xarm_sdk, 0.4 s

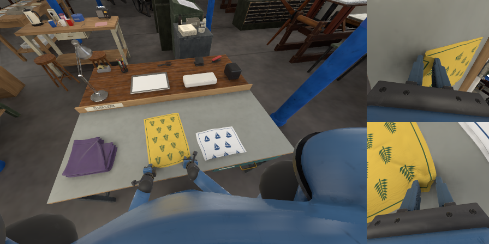R 387 -106 843, 64 -1 -77, -20 -97 -16, 34. L 376 169 849, 67 0 -74, 74 0 67, 22. Base. Head -11 55. Camera 101 -14 1751, 56 -11 -82, -20 -98 0
right.set_servo_cartesian([387.3, -106.2, 843.4, -168.1, -38.2, -19.3])
right.set_gripper_position(311)
left.set_servo_cartesian([376.0, 168.9, 849.2, 137.9, -0.1, 89.9])
left.set_gripper_position(197)
base.move(0.0, 0.0, 0.0)
head.move(-11.3, 55.1)

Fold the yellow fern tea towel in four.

right.set_servo_cartesian([374.4, -106.5, 844.1, -168.2, -37.6, -19.2])
left.set_servo_cartesian([359.8, 169.0, 848.2, 138.6, -0.2, 89.9])
